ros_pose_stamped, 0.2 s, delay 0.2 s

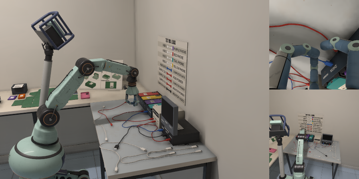R 545 151 59, -1 0 -100, 100 -9 -1, 16, tips 0 3 125, 19 11 132, -19 11 132. Base. Camera 170 -1496 710, 22 93 -30, 97 -24 -2
pose: {position: {x: 0.5448, y: 0.1507, z: 0.0594}, orientation: {x: -0.739, y: -0.674, z: 0.003, w: 0.004}}
gripper: {position: 0.0158}
thumb: {thumb_x: 0.0000, thumb_y: 0.0034, thumb_z: 0.1247}
index: {index_x: 0.0189, index_y: 0.0111, index_z: 0.1322}
middle: {middle_x: -0.0192, middle_y: 0.0112, middle_z: 0.1324}
base: {forward: 0.0000, left: 0.0000, turn_left: 0.000}

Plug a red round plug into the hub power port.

gripper: {position: 0.0282}
thumb: {thumb_x: 0.0000, thumb_y: 0.0234, thumb_z: 0.1047}
index: {index_x: 0.0188, index_y: 0.0111, index_z: 0.1322}
middle: {middle_x: -0.0191, middle_y: 0.0113, middle_z: 0.1324}
base: {forward: 0.0001, left: 0.0002, turn_left: 0.000}
